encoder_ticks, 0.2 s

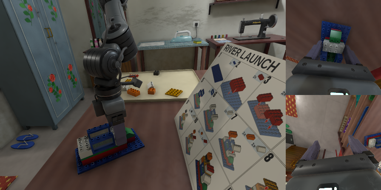R joints -22 4 -15 119 -15 -97 31, 280 -146 212, 0 0 -100, 0 100 0, 94. L joints 11 13 -20 64 -39 -65 -30, 429 204 52, 0 0 -100, 100 9 0, 71. Torso joints 662. Base. Camera 809 172 351, -85 28 -45, 35 93 -9
1795,2099,1873,3403,1872,947,2404,94,2177,2191,1818,2772,1599,1309,1704,71,662,0,0,2048

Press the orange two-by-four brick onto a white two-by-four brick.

1795,2099,1873,3402,1872,948,2404,94,2175,2191,1823,2779,1592,1302,1706,77,662,0,0,2048
